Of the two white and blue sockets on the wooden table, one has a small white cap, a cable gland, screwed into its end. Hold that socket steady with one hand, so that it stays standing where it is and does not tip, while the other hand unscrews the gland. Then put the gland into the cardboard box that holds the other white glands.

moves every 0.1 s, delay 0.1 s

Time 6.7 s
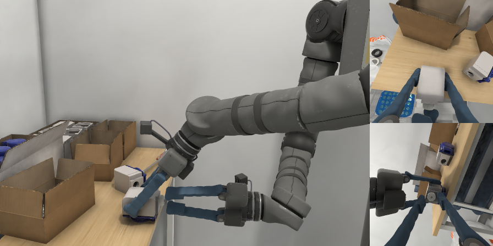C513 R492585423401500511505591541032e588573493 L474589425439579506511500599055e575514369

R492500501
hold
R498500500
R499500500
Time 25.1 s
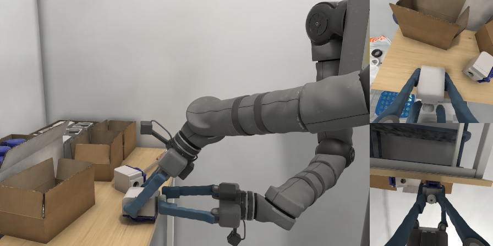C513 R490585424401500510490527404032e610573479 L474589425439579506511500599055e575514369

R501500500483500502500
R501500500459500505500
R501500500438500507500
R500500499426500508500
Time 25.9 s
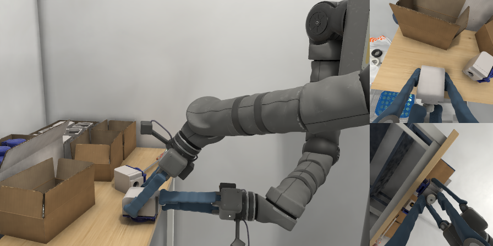C513 R490584424401500511494418442032e601574486 L474589425439579506511500599055e575514369

R499501500420500508500
R499500500420500508500
R499500500420500509500
R499500500420500509500
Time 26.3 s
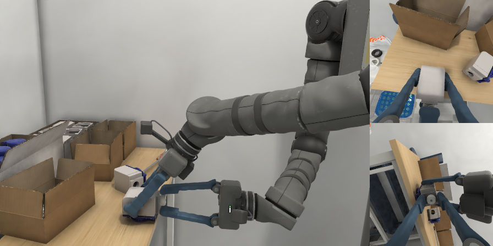C513 R490585424401500510503404527032e594574490 L474589425439579506511500599055e575514369

R499500500420500509500
R499501501420500508500
R500500500420500508500e480497509
R499500500420500508500
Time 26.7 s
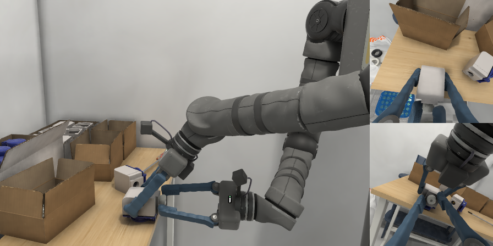C513 R490585424401500510510462592032e588573493 L474589425439579506511500599055e575514369

R500500500420500508500
R499500500420500509500
R500500500420500508500
R499500500420500508500
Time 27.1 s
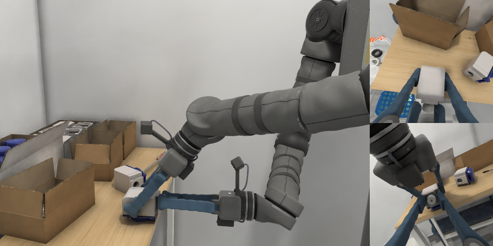C513 R490585424401500510509548587032e583572495 L474589425439579506511500599055e575514369

R499500500420500508500
R499500500420500508483e484496503
R499500500435500507500e486496503
R499500500459500504500
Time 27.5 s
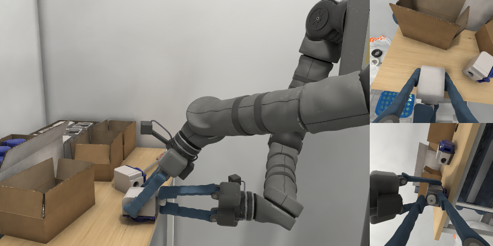C513 R489585424401500510502598520032e578571496 L474589425439579506511500599055e575514369

R500500500
hold
hold
hold
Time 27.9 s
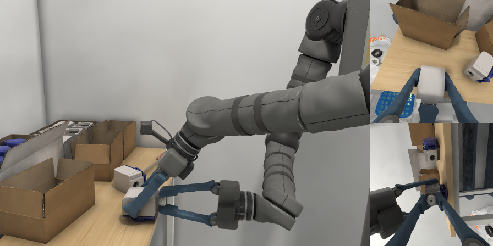C513 R489585424401500510500600503023e577571496 L474589425439579506511500599055e575514369

R500500500515500498500
R500500500539500496500
R500500500561500494500
R501500500573500492500
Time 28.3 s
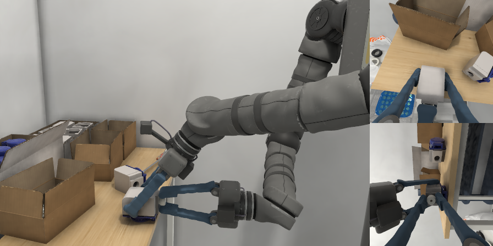C513 R489585424400500510503594535023e579571496 L474589425439579506511500599055e575514369

R501500500577500492500
R501500500578501492500e514503495
R501500500579501492500
R501500500579500492500
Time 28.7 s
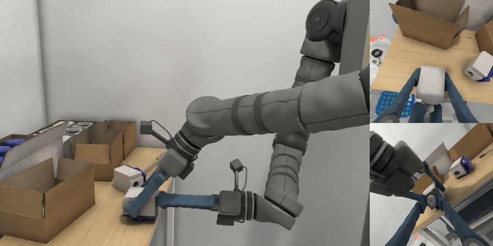C513 R490585424401500510509533594023e583572494 L474589425439579507511500599055e575514369

R501500500579500491500
R501500500579500492500
R501500500579500492500
R501500500579500492500
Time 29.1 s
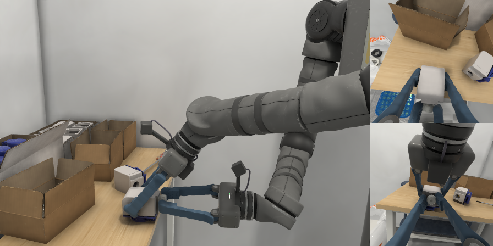C513 R490585424400500510508448585023e589573493 L474589425439579507511500599055e575514368

R501500500579501492500e517502491
R501500500579501492500e516502491
R501500500579500492500
R501500500579500492500
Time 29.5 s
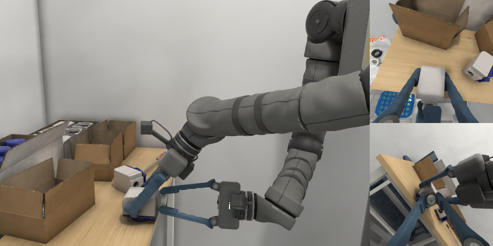C513 R490585424401500510501401514023e594574490 L474589425439579507511500599055e575514368

R502500500579500492500
R502500500579500492500
R502500500579500492500
R502500500579500492500
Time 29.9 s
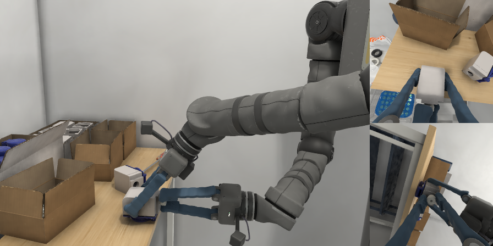C513 R490585424401500510493426433023e601574486 L474589425439579506511500599055e575514368

R502500500579500492500e522498484
R502500500579501492500e521497483
R502500500564501493500
R502500500540501495500
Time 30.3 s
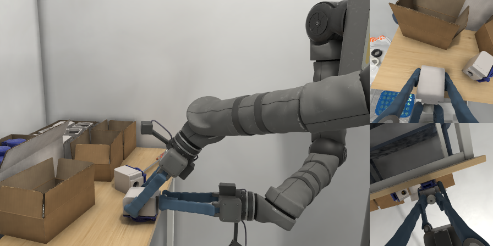C513 R490585424401499510490503401023e608574481 L474589425439579507511500599055e575514368

hold
hold
hold
hold
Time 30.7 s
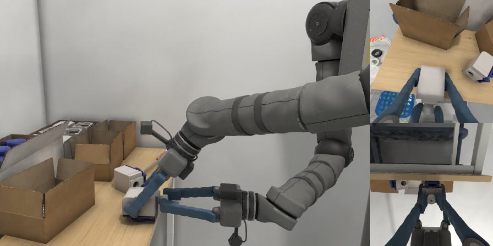C513 R491585424401500511489519402023e610573479 L474589425439579506511500599055e575514369

R504500499
R509500499 L500500500500500500521
R514500502
R516499508
R515497520
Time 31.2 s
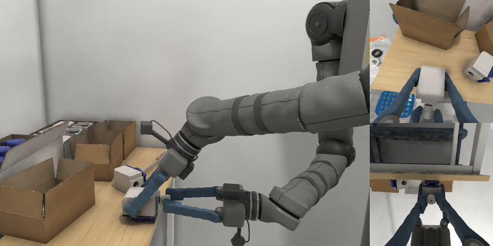C513 R493585424401500511490519402023e613573480 L474589425439579506511500599055e575514369

R512495533499500501500
R509494548492500502500
R506493557482500502500e510499555
R499489559468501499500e505498556
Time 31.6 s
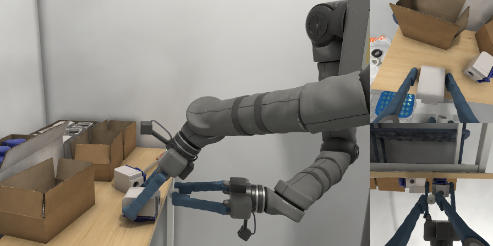C513 R497583435401500510490515402023e618573492 L474589425439579506511500599076e575514369

R491485554457501494500 L501499500
R482481544449504489500 L504493500
R475479534446506485500 L509484499
R472477527446509482500 L515473498
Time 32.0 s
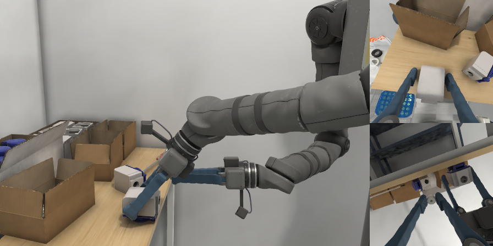C513 R494579452401512510487469406023e617572505 L475588425439579506511500599076e575513367

R470477523446511481500 L520464495e499471471
R471477522447514480500 L521456488500500502500e500461463
R471477522448517480500 L521454479501500504500e504461457
R471477522450521479500 L517456470501500505500
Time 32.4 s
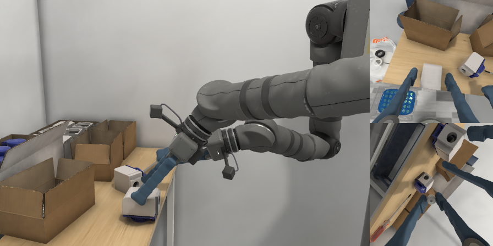C513 R484571461408538508465426442023e607574501 L481576423437578506511500599076e575503356

R471478522452524479500 L513461466501500506500
R465480526454528480500 L509466467501500506500
R459483531455531482500 L507471470501500506524
R453487537457534484500 L505476475501500505500
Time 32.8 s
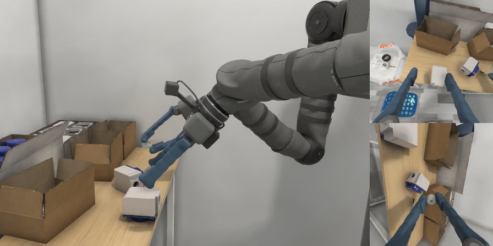C513 R474564469421561504439421499023e586573487 L485563413432573507511500599076e580496343

R450491540459536486500 L504481479500500505500
R451492540461538488500 L502488486500500503500
R453493538463540489500
R458494534464541490500
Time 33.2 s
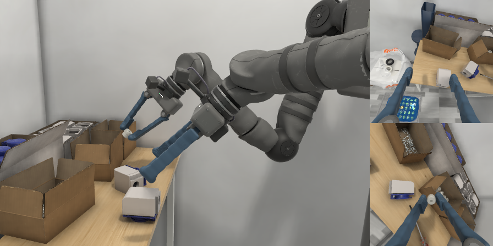C513 R458561481433574502439444557023e563564478 L486558407429570508510500599100e583494337

R462495530466542491500
R468496526468542493500
R473497522471540494500
R479497518477535495500
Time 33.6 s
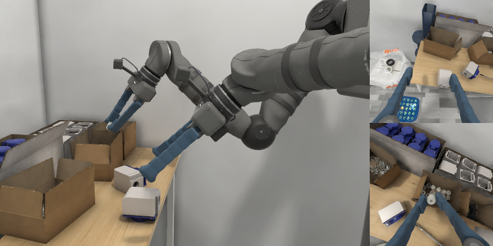C513 R446559491442581500471480594023e548553471 L486557406429570508510500599100e583494337

R484498515483527496500
R490499510490517498500
R495499505495509499500
hold
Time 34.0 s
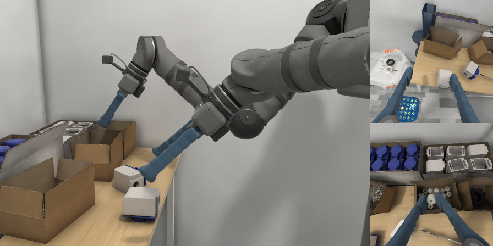C513 R441559495445584500499499600023e542547468 L486557406429570508510500599100e583494337

hold
hold
R498509500500500499500
R496518500500500497500
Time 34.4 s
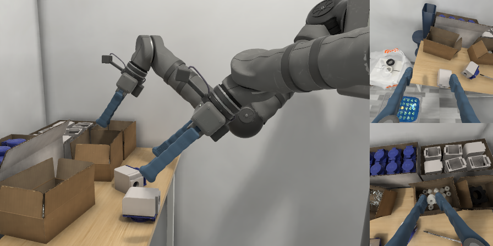C513 R440559495445584500501500600023e542547468 L486557406429570508511500599100e583494337

R493529501500500495500
R491536501500500494500
R489540501500500494500
R489541500
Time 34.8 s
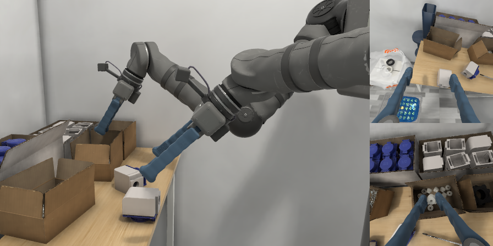C513 R438568496450587500501500600023e541547469 L486557406429570508511500599100e583494337

R489538500500500498500
R491534500500500499500
R492528500
R493523499
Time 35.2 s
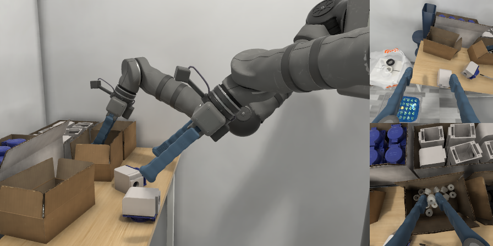C513 R435580496453588500501500600023e541547470 L486557406429570508511500599100e583494337

R494518500
R495514500
hold
R499504500
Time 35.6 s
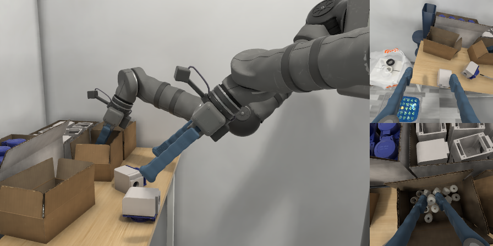C513 R433586495453588500501500600023e541547470 L486557406429570508511500599100e583494337

hold
hold
hold
R500500500500500500513
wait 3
